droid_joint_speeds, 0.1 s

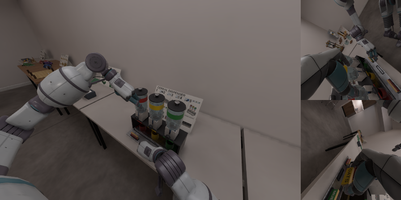R joints 39 15 -53 130 12 -72 -30, 493 165 120, 59 5 -80, 8 99 13, 44, tips 21 12 153, 22 97 155, 9 55 79. L joints 57 66 -14 119 108 -82 -71, 576 303 363, 42 -12 -90, 26 97 0, 60, tips 21 -3 153, 21 -112 155, 9 -54 92. Torso joints 485. Base. Camera 194 35 688, 76 33 -56, 39 -92 0

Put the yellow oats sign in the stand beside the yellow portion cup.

[-0.01, -0.49, -0.18, -0.57, -0.82, -0.04, 0.25, 0.76, 0.000, 0.000, 0.000, 0.000, 0.000, 0.000, 0.000, 0.000, 0.000, 0.00, 0.00, 0.00, 0.00, 0.00, 0.00, 0.00, 0.49, 0.000, 0.000, 0.000, 0.000, 0.000, 0.000, 0.000, 0.000, 0.000, 0.000, 0.000, 0.000, 0.00]
